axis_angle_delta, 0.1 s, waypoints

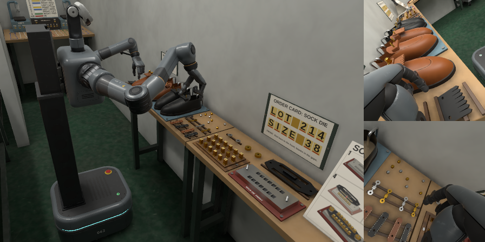R 497 -363 953, -37 -11 -92, 92 -20 -34, 71, tips 17 -13 122, 29 105 123, 6 44 75, -13 41 67. L 485 401 813, -6 0 -100, -20 98 1, 39, tips 17 -9 124, 27 -84 125, 6 -44 74, -13 -40 67. Base. Camera -140 -1425 1485, 42 77 -48, 88 -47 3

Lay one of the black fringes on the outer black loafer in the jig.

right position: -0.1 0.0 0.0; rotation: -0.32 -0.60 -0.73 0.3; gripper: 7.1; thumb: 0.0 0.0 0.0; index: 0.0 0.1 0.0; middle: 0.0 0.0 0.1; ring: 0.0 0.0 0.0
left position: -2.0 -0.6 -0.5; rotation: -0.01 0.94 -0.33 0.7; gripper: 4.1; thumb: 0.0 0.1 0.0; index: 0.0 -0.2 0.0; middle: 0.0 0.0 0.1; ring: 0.0 0.0 0.0
base: 0.0 0.0 0.0
